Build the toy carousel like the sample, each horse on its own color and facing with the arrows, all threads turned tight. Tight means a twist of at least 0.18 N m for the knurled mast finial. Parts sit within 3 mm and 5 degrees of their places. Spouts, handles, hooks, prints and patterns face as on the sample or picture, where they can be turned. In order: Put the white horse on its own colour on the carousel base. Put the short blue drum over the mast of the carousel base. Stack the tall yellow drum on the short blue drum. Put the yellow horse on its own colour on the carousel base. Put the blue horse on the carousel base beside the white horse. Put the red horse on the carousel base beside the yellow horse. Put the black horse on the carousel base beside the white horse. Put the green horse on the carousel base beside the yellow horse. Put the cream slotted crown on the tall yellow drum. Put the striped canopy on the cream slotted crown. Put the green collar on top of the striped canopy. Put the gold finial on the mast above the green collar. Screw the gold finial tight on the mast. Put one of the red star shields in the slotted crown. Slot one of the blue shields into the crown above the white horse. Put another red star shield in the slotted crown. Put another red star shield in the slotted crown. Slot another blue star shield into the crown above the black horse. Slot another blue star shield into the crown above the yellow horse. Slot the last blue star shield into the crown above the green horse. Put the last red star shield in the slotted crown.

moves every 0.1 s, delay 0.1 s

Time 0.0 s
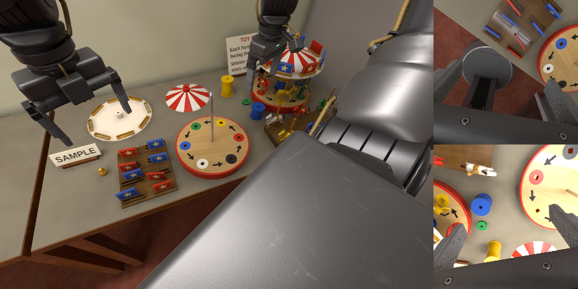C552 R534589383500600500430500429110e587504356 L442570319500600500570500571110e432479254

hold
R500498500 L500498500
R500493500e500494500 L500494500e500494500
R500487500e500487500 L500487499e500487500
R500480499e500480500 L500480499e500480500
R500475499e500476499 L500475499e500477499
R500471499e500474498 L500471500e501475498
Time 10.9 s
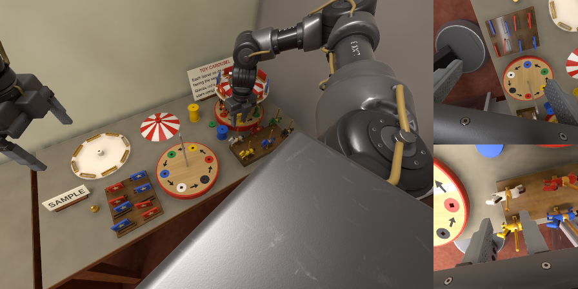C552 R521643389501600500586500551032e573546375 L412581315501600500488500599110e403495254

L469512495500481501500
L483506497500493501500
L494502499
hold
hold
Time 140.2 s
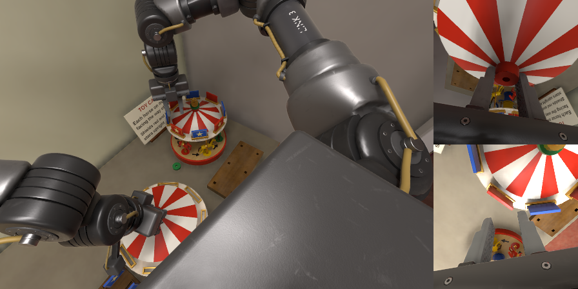C552 R464617377500600500596500529032e521526375 L462625295514592537406500534028e396537270

L500518500
L500518500
L500515500
L500510500
hold
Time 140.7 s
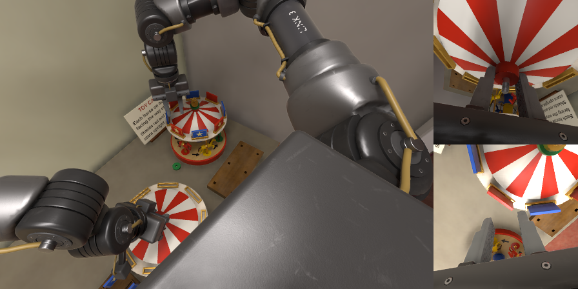C552 R464617377500600500596500529032e521525375 L462633295514591539406500535028e395546269

hold
hold
L500499500
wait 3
R496508493501501500500 L500500500500500500523
R491517487502504501507 L500498500
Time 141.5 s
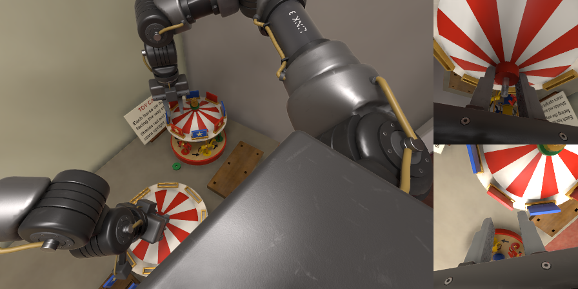C552 R464617377500600500596500528032e521525374 L462633295514591539406500535028e395548269

R484530478505512501500 L500488499
R480539473509522501516 L496478496
R479548471514531501500 L480477483498500500500
R481553473516537500509 L462485468496500501500
R485558478517541497500e436543473 L449500456493500502500
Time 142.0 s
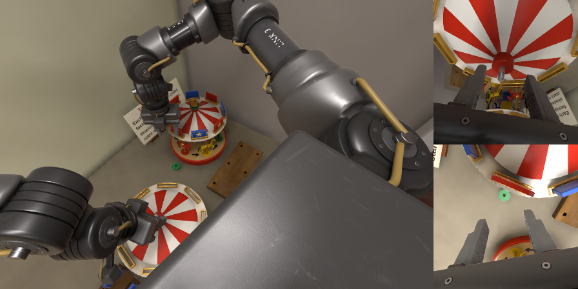C552 R455635365501599514600500497055e508535372 L457626291514592538406500535051e392541267

R490562484517542495500e434548464 L444513451490500504500
R497564492517541493500e439548457 L444520450488500504500
R504564499515540491500e447556453 L445521451488500504500
R506559506512534492500e461561456 L447520453488500504500
R507553510509528492500e475563458 L449520454489500505500
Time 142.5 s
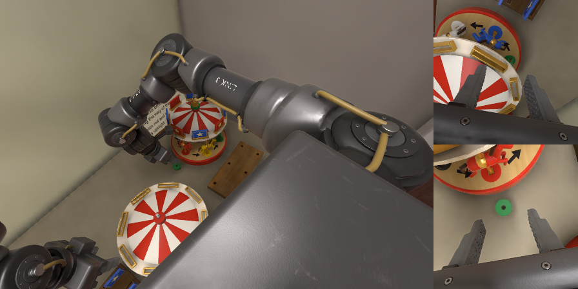C552 R454665361528591531575499434057e479559355 L431633268509597522406500535051e372543244

R506541513506518495500 L448519454489500505500
R505529515503509497500 L447520453488500505500e477508441
R503515512e498516489 L446520453489500504500e481507438
R501506506 L448519455491500503500e485506438
R500500502500500501500 L457515462494500503500
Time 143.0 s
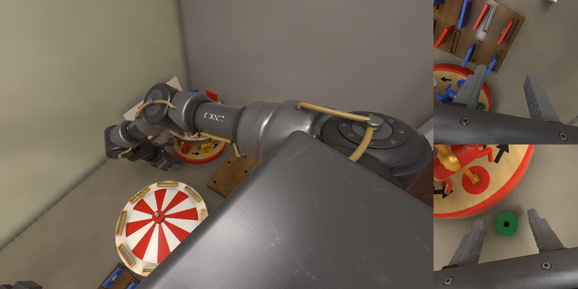C552 R456680366541586529559500419057e472580341 L405642245502600504406501535051e359547215

L469513470
L482506484499500501500
hold
R500500501 L499500500
hold
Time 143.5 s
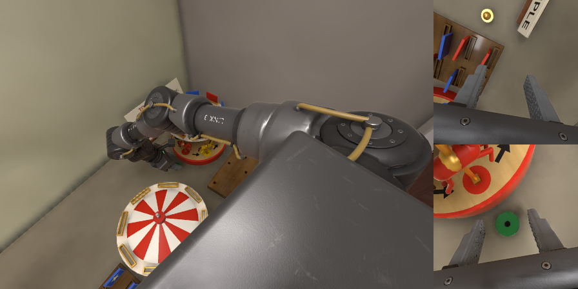C552 R456681366540587529559500419057e472581341 L394647235501600500406500535051e356550196

hold
R500506500 L500500500
R500512500
R501515501
R500513501
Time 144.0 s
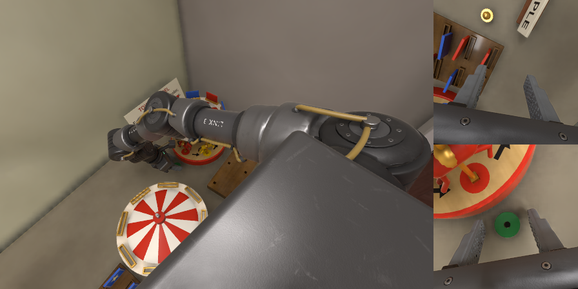C552 R456683367540587529559500419057e472583339 L394647235500600500406500535051e356550197

R500510501
R500507500
hold
hold
R500500500
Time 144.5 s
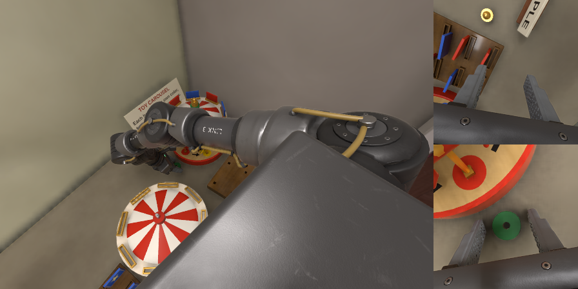C552 R456688367540587529559500419057e471587335 L394647235500600500406500535051e356550196

hold
hold
R500500500500500500470
hold
hold
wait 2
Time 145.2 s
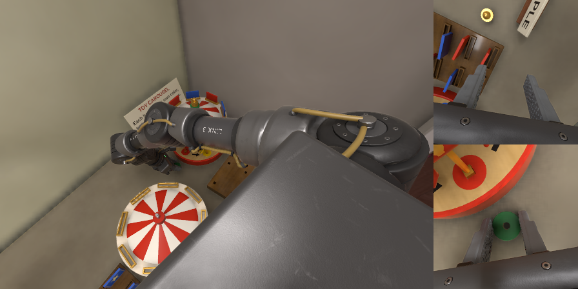C552 R456688367540587529559500419034e471587335 L394647235500600500406500535051e356550196

hold
R500494499
R500483498
R501467494500502500500
R502453487500504500500e503455527
R502443479499506500500e499443523
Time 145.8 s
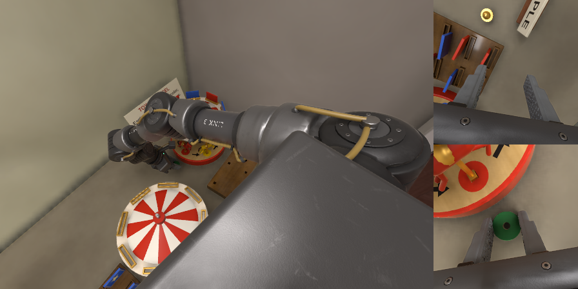C552 R456682366540587529558500419033e472581340 L394647235500600500406500535051e356550196

R503437472499509500500e496433515
R505436468499511500500e493431507
R505437465499513500500e495433501 Le501500500
R505441462499513501500e496437495
R505444456498513501500e499444494
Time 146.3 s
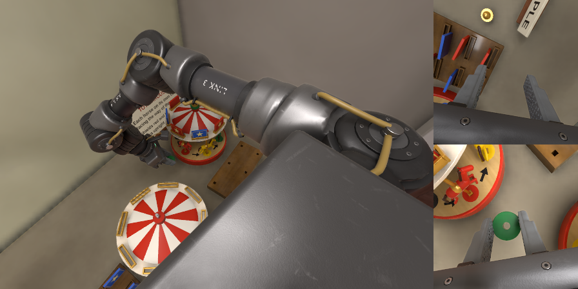C552 R457653353542588523546501411033e471551347 L394647235500600500406500535051e356550196

R506450450498513501500e498448488
R506458443499513501500e499460489
R506464438499513500500e496466484
R506469435499513500500e494473482
R507473433499513500500e493479482
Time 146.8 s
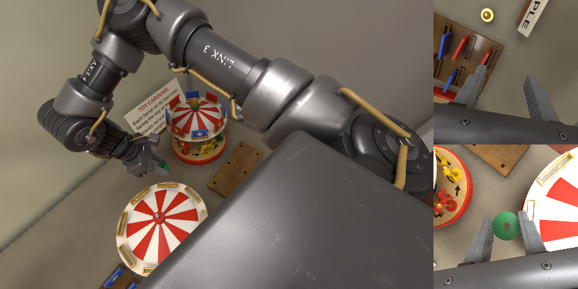C552 R459630328543589513527501404033e470528343 L394647235500600500406500535051e356550196

R507476432499511501500e493487484
R506482437499509501500e491494484
R505491446
R504501461499503500500
R502509479
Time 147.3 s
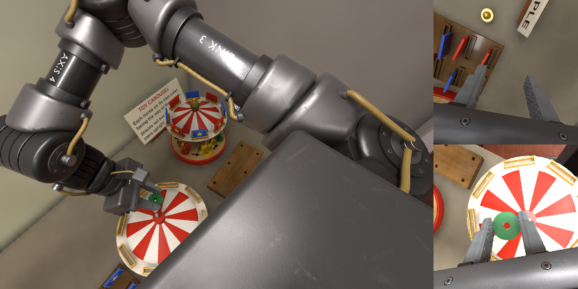C552 R462620298543590506511501401033e465522334 L394647235500600500406500535051e356550196

R500510494
R500507500
hold
hold
hold
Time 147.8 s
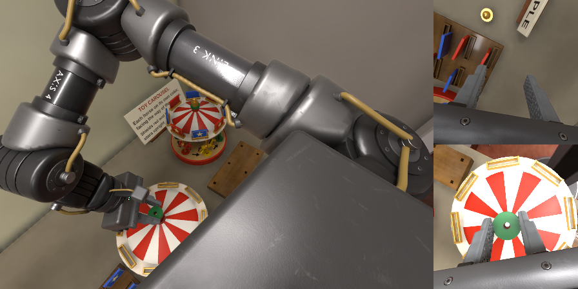C552 R463623293543590505510500401033e463525331 L394647235500600500406500535051e356550196

hold
R501501500
R501502501
R501504501
R501505500
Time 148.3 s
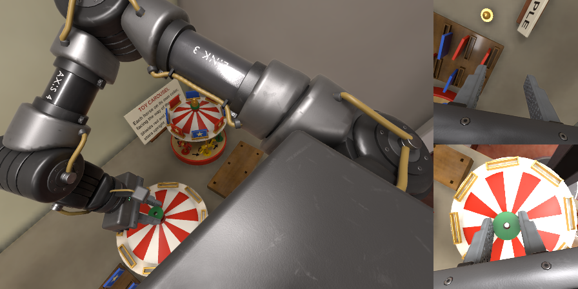C552 R463623293543590505510500401033e463525332 L394647235500600500406500535051e356550196

R501506500
R501506500
R501506500
R501506500
R501506500500500498500
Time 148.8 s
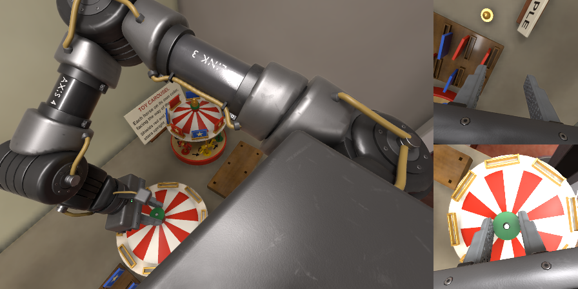C552 R463626293543590505510500401033e463528332 L394647235500600500406500535051e356550196

R501506500500500496500
R500505500500500495500
R500505500501500495500
R500504500501500496500
hold
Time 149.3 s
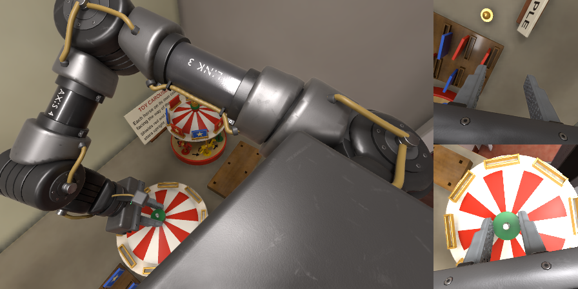C552 R463629293548587505510500401033e461531329 L394647235500600500406500535051e356550196

hold
hold
R500501500
R500500500500500500524
hold
hold
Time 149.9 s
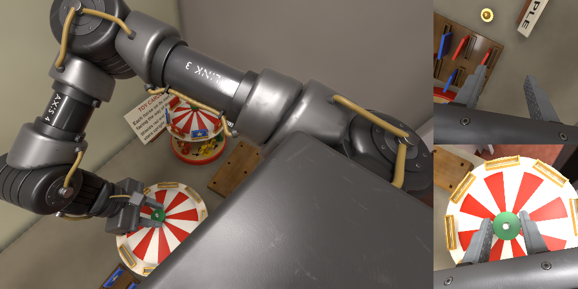C552 R463629293550586505510500401043e460531328 L394647235500600500406500535051e356550196

hold
R501498500
R502490502500500501500
R504483506500498502500
R515487521499491506500
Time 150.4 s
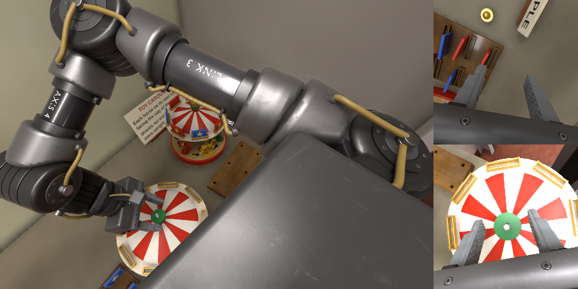C552 R463627294550587505511500401057e460530329 L394647235500600500406500535051e356550196

R527499538497481510500e525483531
R534513550495472515500
R535522552493466518500
R535526550490463519500
R535526548488463518500
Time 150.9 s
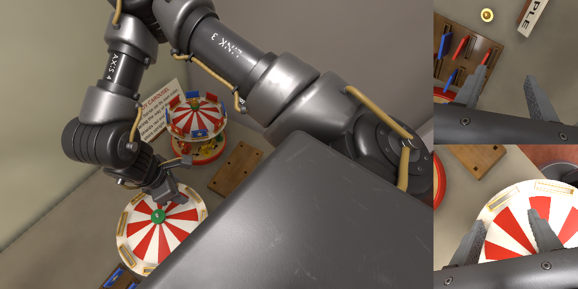C552 R476630313525596514549499413057e473525345 L394647235500600500406500535051e356550196

R532528543487466516500
R529530539487470513500
R523530529491479508500
R515525518496489504500e551536521
R505515506
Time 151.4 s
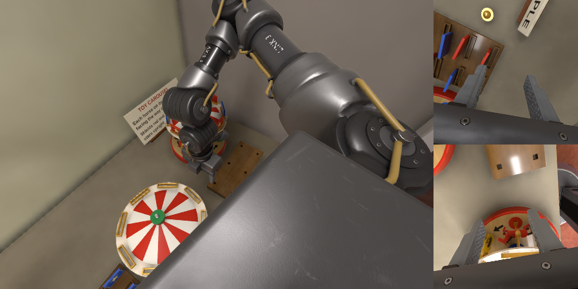C552 R489643330501600501583500444057e512540374 L394647235500600500406500535051e356550196

R499505501
hold
hold
hold
hold
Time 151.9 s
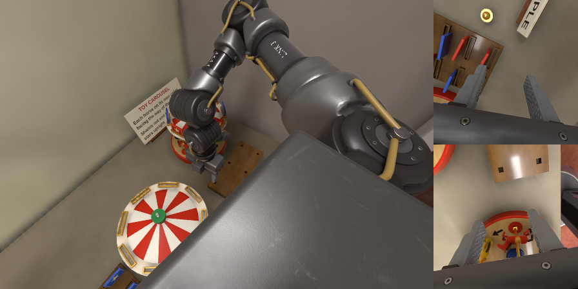C552 R491646333500600500585500447057e518545377 L394647235500600500406500535051e356550196

B499500499
B492500491
B479500477
R503499499 B464501460
L506497499 B451502447
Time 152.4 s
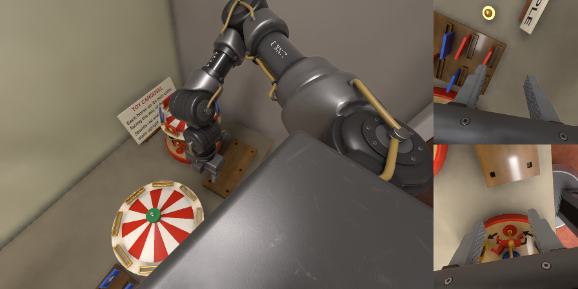C552 R492647332501600500584499447057e517545377 L395647235501600500406501535051e358550195

B443503438
R505499498 B440503435
L499500499 B441503436
B448503442
B458502453
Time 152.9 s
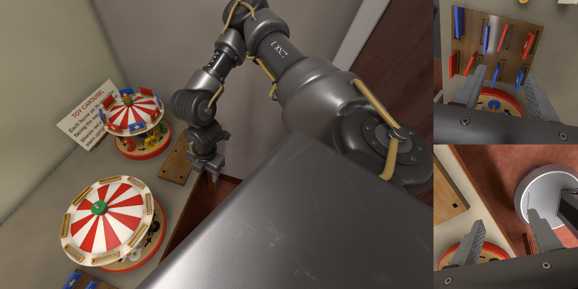C552 R491646333500600500585500447057e517546377 L394646235500600500406500535051e355550197

B471501469
R497501501 L498501501 B486501486
R495501501 L497502500
hold
hold
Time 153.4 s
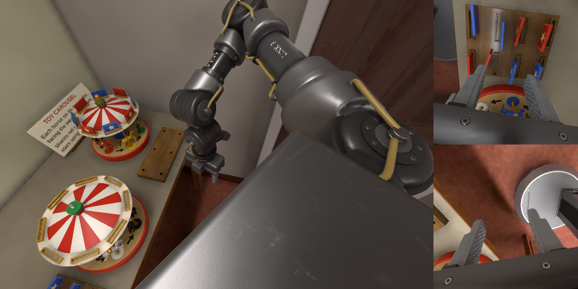C552 R491646332500600500585500447057e517546377 L394646235500600500406500535051e355550197

hold
L503498499
hold
hold
hold
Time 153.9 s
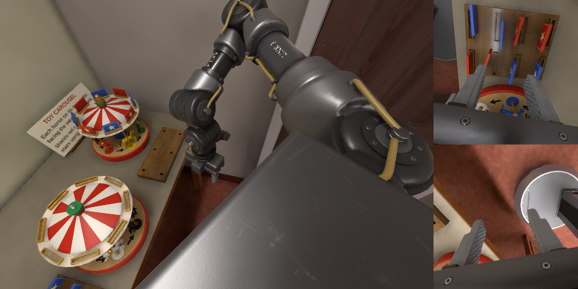C552 R490646333500600500585500447057e517546377 L394646235500600500406500535051e355550197

hold
hold
L496506491500495500500
L490513483500488500497
L483521475500473500500
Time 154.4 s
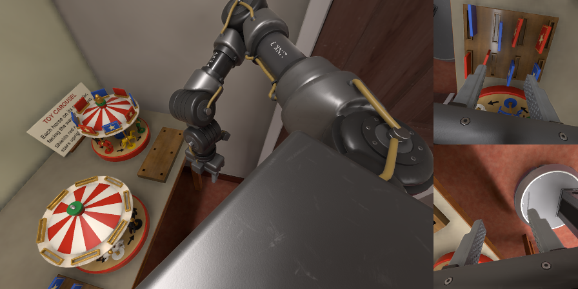C552 R491647332500600500585500447057e517545377 L393648233500600500405500531051e355550195

L480524471500458500500
L479526469500448500500
L480525470500446501500e506512459
L481524471500446501500e507509463
L481525472500447500500e508508465
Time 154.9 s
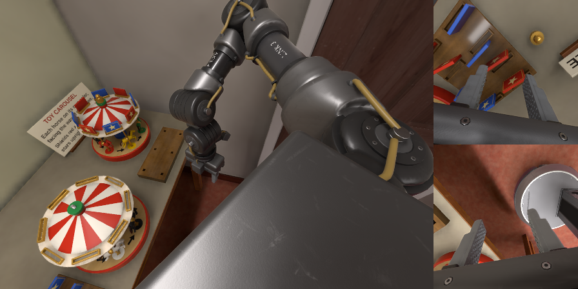C552 R491647332500600500585500447057e518546377 L384660220500600500409500458048e358558176

L481528471500447500500e509510468
L482529473500451500500
L486529479500464501500
L490525486500479501500
L496516494
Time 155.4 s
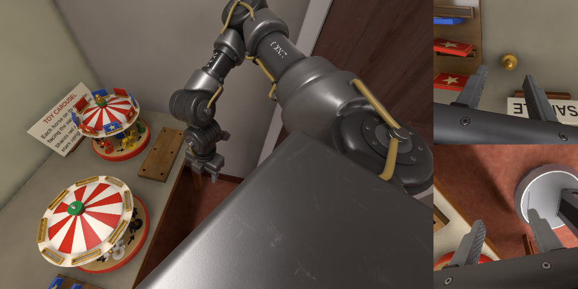C552 R491646333500600500585500447057e518546377 L376674207500600500464500407048e362563163

L499506498
hold
hold
hold
L500507500
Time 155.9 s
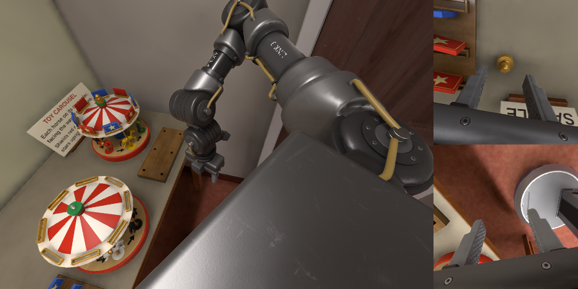C552 R491647332500600500585500447057e518546377 L375676206500600500467500406048e362565162

L500514501
L501517501
L501514501
L501513500
L500512500
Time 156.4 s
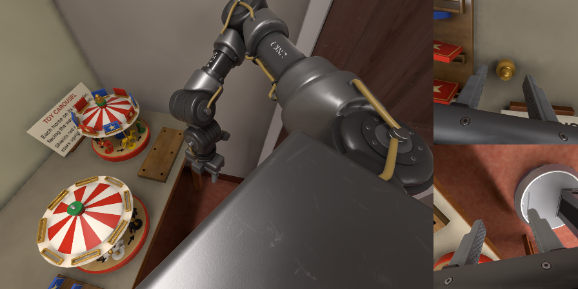C552 R491647332500600500585500447057e518546377 L375682206500600500467500406048e362568164

L500512499
L500511500
L500510500
L500507500
L500504500
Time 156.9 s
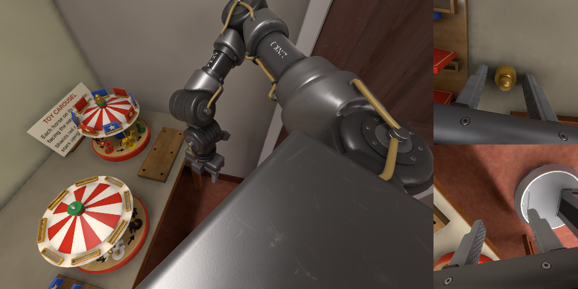C552 R491647332500600500585500447057e518546377 L375688206500600500467500406048e363571166

hold
hold
hold
L500499500500500500469
hold
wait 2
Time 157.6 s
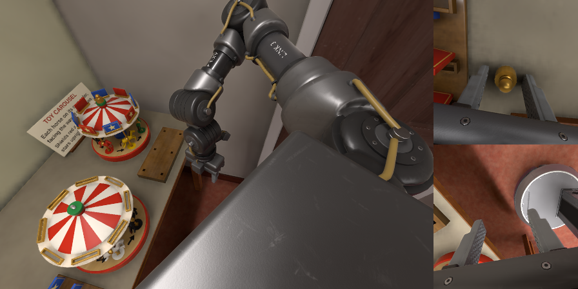C552 R491647332500600500585500447057e518546377 L375688206500600500467500406039e363572166

hold
hold
L501494501501499500500
L501483501
L502468507500495500504e497482497
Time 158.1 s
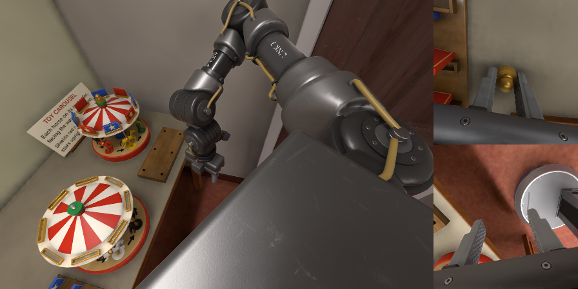C552 R491647332500600500585500447057e518546377 L375688206500600500467500405024e363572166

L506455518500488499500e494476505
L510450532500477499500e492479519
L514452544500464500500e489483532
L517458552499455500500
L518461557499449500500
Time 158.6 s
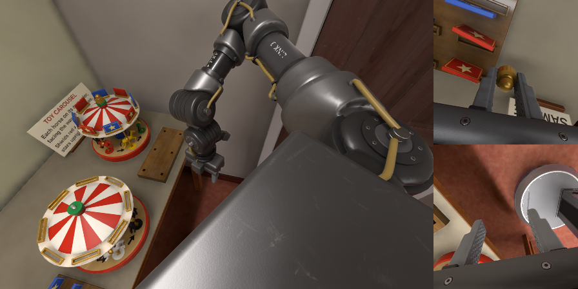C552 R491647333500600500585500447057e518546377 L378668217500600501495501400024e360562170

L519463558499448499500
L519464558500447500500e496482565
L519464558500446500500e500479564
L519464558500445500500e504472564
Re500500500 L519464557500446500500e510467562
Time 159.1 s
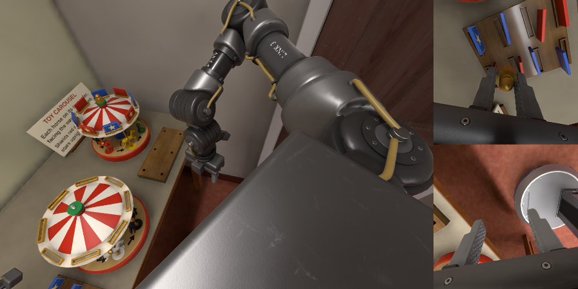C552 R491647332500600500585500447057e518546377 L387650245499600500573501432024e356555200

L519464558500447500500e514466560
L519464557500447500500e520463558
L519464557501446500500e523466553
L518464557501450500500e525471548
L519465557501456500500e528470545
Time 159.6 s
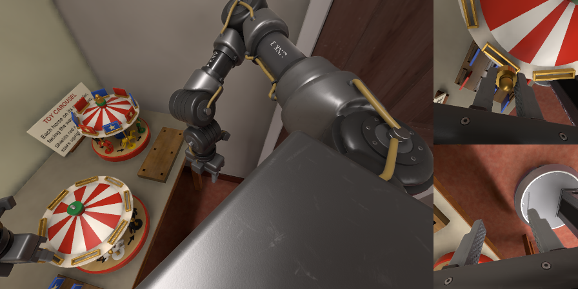C552 R491647332500600500585500447057e518546377 L396633272499600500599501515024e364538229

L518471554500467500500e530474543
L516481548500480500500e527485537
L512495535500490500500e519499527
L505505518501496500500e509505514
L500509504e502505504
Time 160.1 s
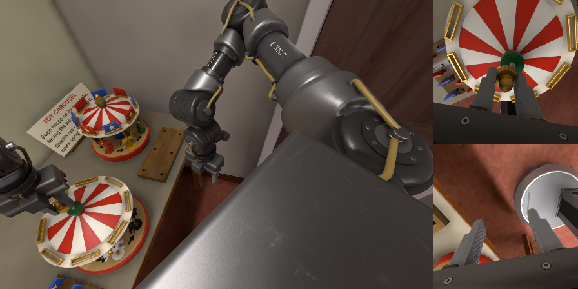C552 R491647332500600500585500447057e517545376 L404621297499600499580501560024e376529248

hold
L500502498
hold
hold
hold
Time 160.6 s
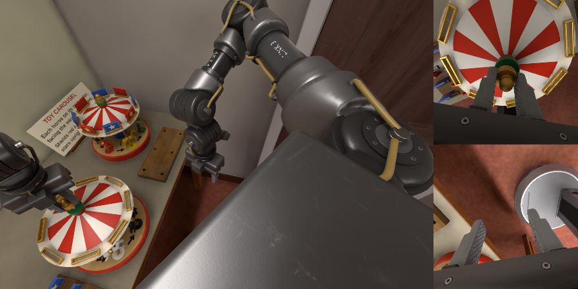C552 R491646332500600500585500447057e518545377 L404623298499600500579500561024e377530249

hold
hold
L501501499
L501502499
L501503500
